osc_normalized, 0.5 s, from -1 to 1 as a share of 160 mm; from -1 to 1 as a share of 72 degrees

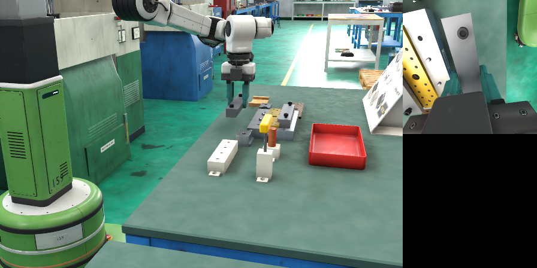R 637 35 73, 0 0 -100, -100 -2 0, 35. Base. Camera 911 -1238 398, -28 91 -31, 96 29 -1

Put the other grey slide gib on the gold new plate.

[0.376, 0.018, 0.017, 0.000, 0.000, 0.000, 0.99, 0.000, 0.000, 0.000]
